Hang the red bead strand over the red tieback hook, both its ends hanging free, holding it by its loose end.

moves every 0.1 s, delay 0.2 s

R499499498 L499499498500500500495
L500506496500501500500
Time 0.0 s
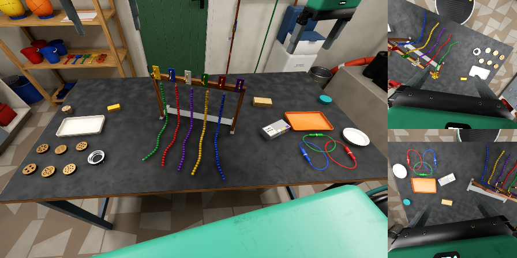C551 R580552372500600500403500476110e627497290 L449533354500600500403500476110e388493284

L502518494500502500489
L504532490500503500500
L506543487500504500492e490513504
L507550485500504500500e490514505
L508551485500505499491e491516507
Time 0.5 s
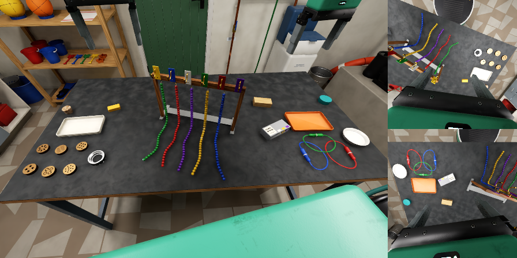C551 R580552371500600500403500476110e627497290 L451546350500600500402500480089e385497285

L508551485500505499500e493518509
L508552484500505500492e495519510
L508551485500505500500e497518511
R499498499 L508552485500505500492e498519512
L508552484500505499500e501520514
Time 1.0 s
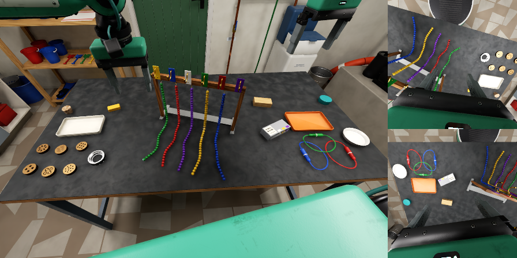C551 R580552371500600500403500476110e627497290 L455571344500600500401500488072e381503288

L508551484500504499491
L508551485500504500500
L508552485500505500492
L508551485500505500500e507522516
L508551485500505500497e509522516
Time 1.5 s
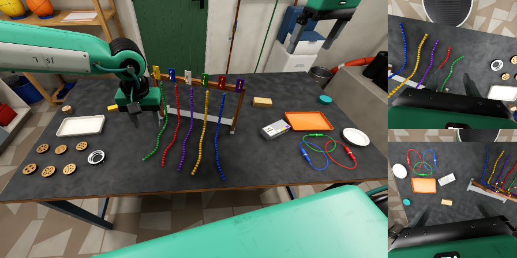C551 R580552372500600500403500476110e627497291 L460599336500600500400500497048e381514295

L508550486500504499500e510524516
L507550487500503499500
L505542489
L503532491
L501519495501500500500
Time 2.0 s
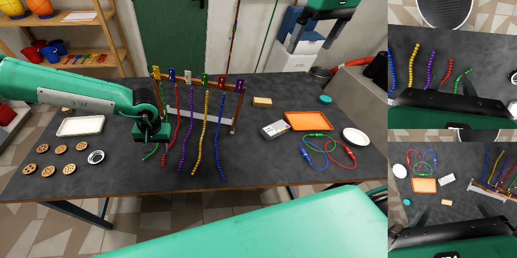C551 R580552372500600500403500476110e627497291 L464627330500600499400500504044e386526303

L500507497
hold
hold
hold
hold
hold
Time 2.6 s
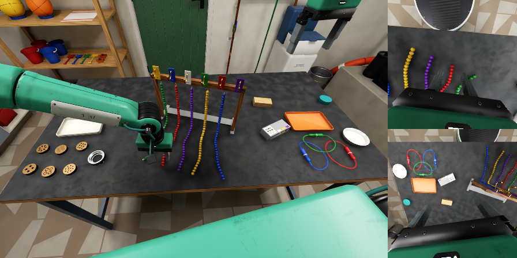C551 R580552372500600500403500476110e627497290 L465634328500600500400500505044e388532306

hold
L499499498
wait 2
L499501499
L499509500
L500518500500500500493
L500524500
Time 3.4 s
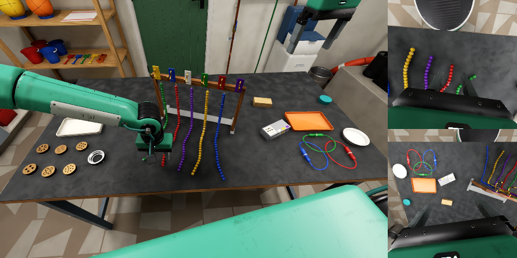C551 R579552372500600500403500476110e627497291 L465634328500600500400500505044e388532306

L500524500500500500494e508514507
L500519499
L500513498
L500507498
hold
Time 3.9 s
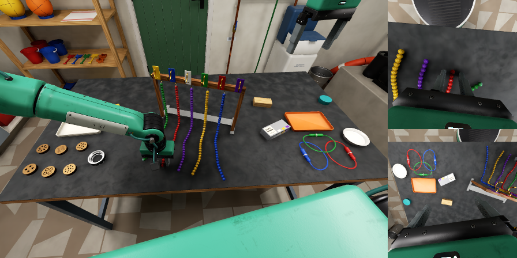C551 R579552372500600500403500476110e627497290 L465646329500600500400500505032e390538308

hold
L499499499500500500468
hold
hold
hold
hold
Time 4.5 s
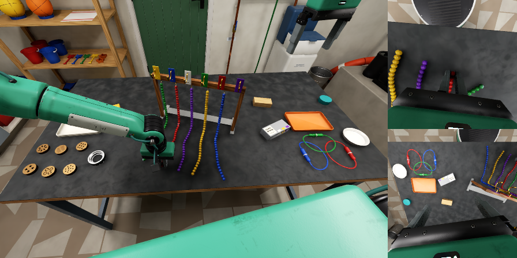C551 R579552372500600500403500476110e627497290 L465647328500600500400500505009e391540309

hold
L500488500
L500475500
L503462502501502499500
L506454503501503498500
L508448505501503497500e495473490
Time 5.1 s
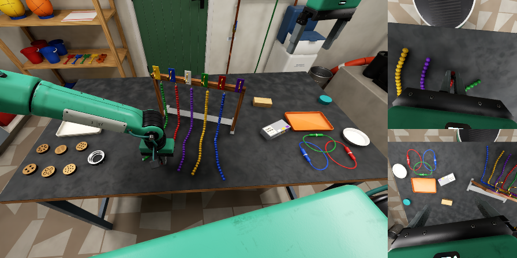C551 R579552372500600500403500476110e627497290 L466638329501600500400501506009e389534307

L508446506501503497500e496472489
L511445506502503497500
L513447506502503498500
L517447507501503498500
L520450507501503497500e510481497
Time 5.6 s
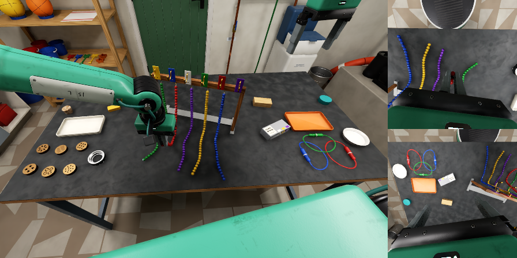C551 R580552372500600500403500476110e627497291 L471612332505600503401505511009e387523302

L524452507502504497500e514480498
L527453508502504497500
L531455508501503497500
L532456508501503498500
L533457508502503498500e527486504
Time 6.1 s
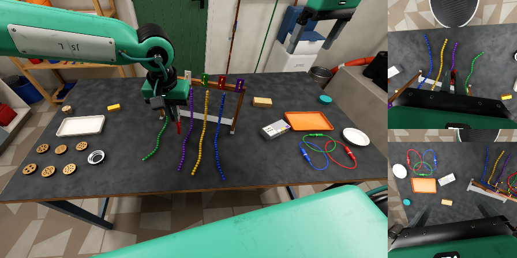C551 R579552372500600500403500476110e627497291 L483586337510599505402509517009e392512300

L533457509502503497500e528486503
L534456509502503497500e529487503
L533458509502503497500e529490504
L531460511502503497500e530492504
L528464515502503497500e530494504
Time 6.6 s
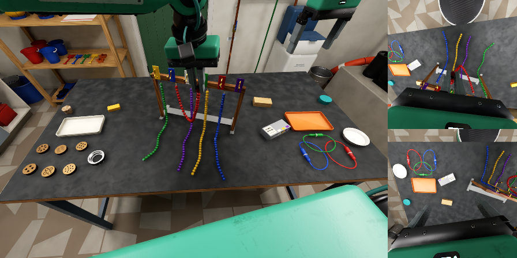C551 R579552372500600500403500476110e626497291 L502563342514599506403512523009e406504302

L522471519
L516477523
L511483526
L509487528
L507490525
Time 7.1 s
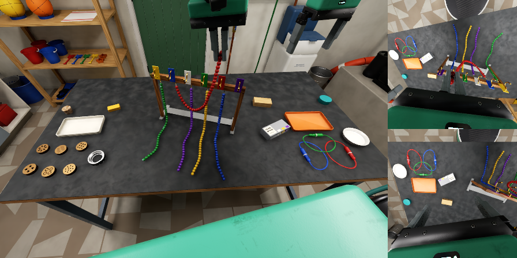C551 R579552372500600500403500476110e626497291 L514547352517598507405515526009e421501304

L505492519
L502495510
hold
hold
L499499498
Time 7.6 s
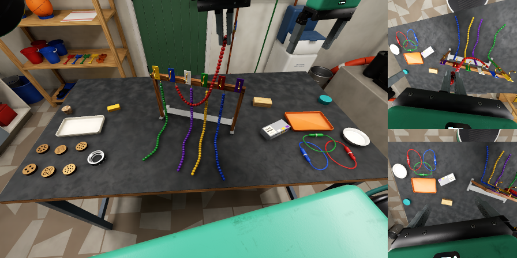C551 R579552371500600500403500476110e626496290 L517544363517598508405515526009e431504306

hold
hold
hold
hold
L499499498
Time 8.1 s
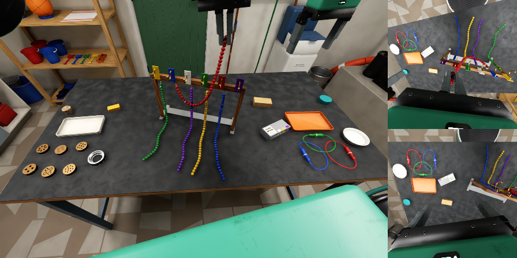C551 R579552372500600500403500476110e626497290 L517544363517598508405515526009e431504306

hold
hold
hold
L510501496501500498500
L520503493501500496500
L529506490502499495500
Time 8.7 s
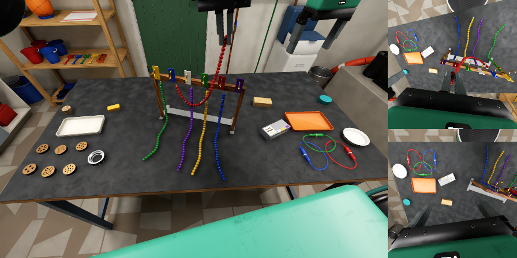C551 R579552372500600500403500476110e626497290 L518544363518598508405515526009e432504306

L534509489503499494500e514503502
L534515485503499494500e514503502
L530519480502499495500
L521524474
L512529469501500498500
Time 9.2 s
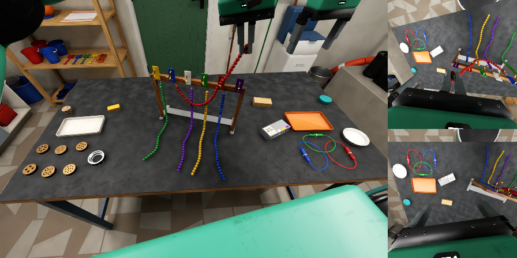C551 R579552372500600500403500476110e626497290 L533549358526596512406522526009e437505307

L503532465
L496533465
L493537469502499499500e489500500
L492540475504499499500e491499499
L492543482506499498500e495500500
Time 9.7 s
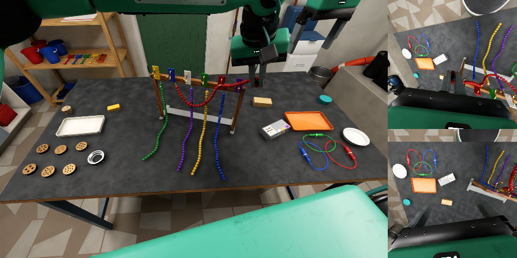C551 R579552372500600500403500476110e626496291 L539565343529595514407525526009e434506308

L491545488507498498500
L489547497509498499500
L488546504511498501500
L487545510512497502500
L487543515512497501500
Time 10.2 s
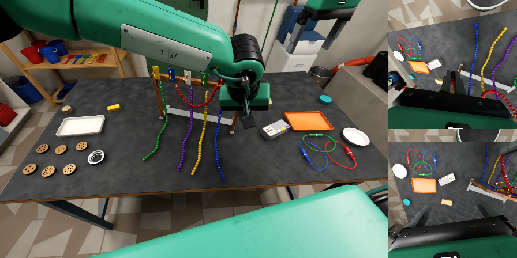C551 R579552372500600500403500476110e626497291 L534589335531592525406524526009e432505307

L486540521512498501500
L484536525512498502500e502527514
L483530528511498502500e492537518
L484524528511499501500e486540517
L487517523509499501500e489531512
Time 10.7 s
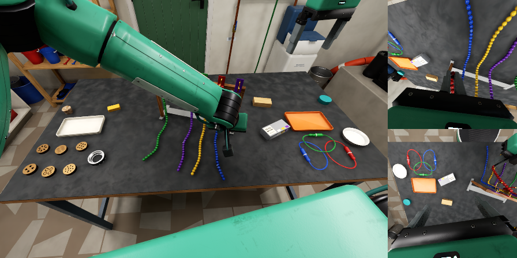C550 R579552372500600500403500476110e626497291 L527613346526584547405515526009e436515312

L491512515506499501500e497517506
L495505508e501508503
hold
L499499499501500500500
hold
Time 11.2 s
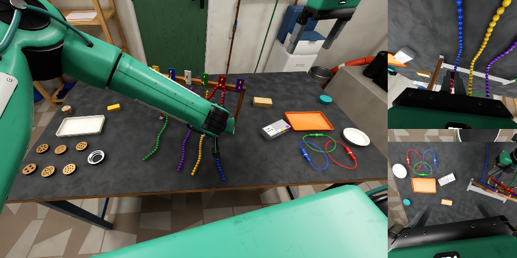C551 R579552371500600500403500476110e626497290 L522620356524579557404510526009e433523315

hold
hold
hold
hold
hold
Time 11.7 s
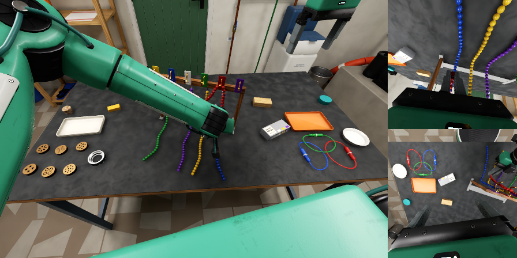C551 R579552372500600500403500476110e626497290 L522621356524578557404510526009e433523315

hold
L499499499500500500523
hold
hold
hold
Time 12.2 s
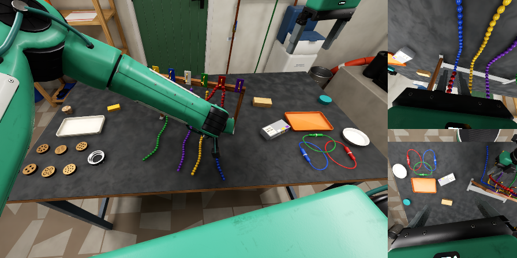C551 R579552372500600500403500476110e626497291 L522621356524579557404510526032e433523315

L498497494499500500504
L495494483497500501500
L492491471494501502523
L489488459490501503500
L487486452486501504536
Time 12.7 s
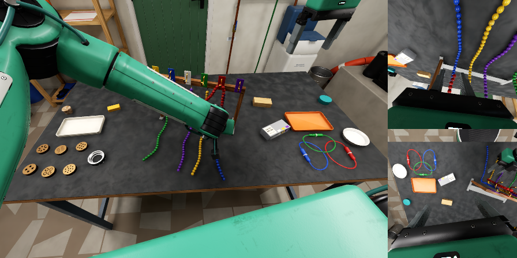C551 R579552372500600500403500476110e626497290 L520619350523581553404510526058e432520314

L486485450484502505500
L488487456485502504529
L491490466488501503500
L494493478492501502500e495495497
L497496488
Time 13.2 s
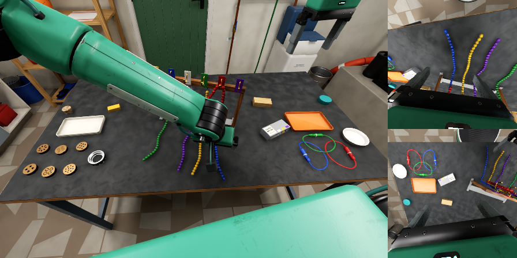C550 R579552372500600500403500476110e626497291 L515613329519593533404510526110e427512311

hold
hold
hold
hold
hold
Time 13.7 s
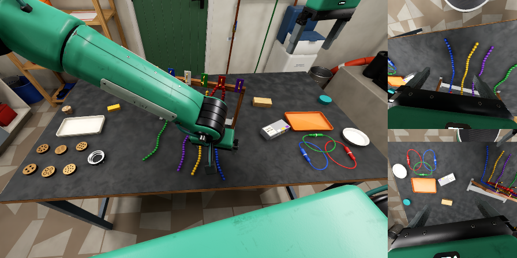C551 R579552372500600500403500476110e626497291 L514612325518594528404510527110e425510309

L499500499
hold
hold
L499499499
hold
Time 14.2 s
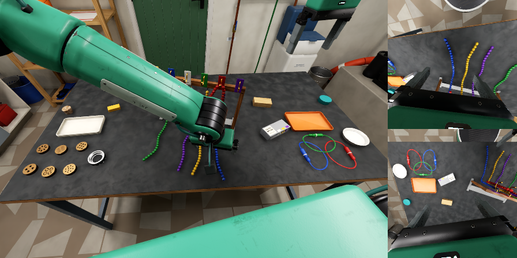C551 R579552372500600500403500476110e626497291 L514612325518594528404510527110e425510310

hold
L499499499
hold
hold
hold
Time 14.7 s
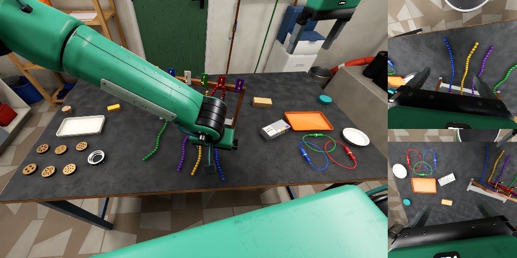C551 R579552372500600500403500476110e626497291 L514612325518594528404510527110e425510309

hold
hold
hold
hold
hold
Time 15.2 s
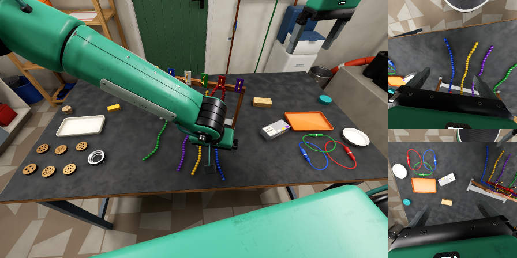C551 R579552372500600500403500476110e626497291 L514612325518594528404510527110e425510309

done
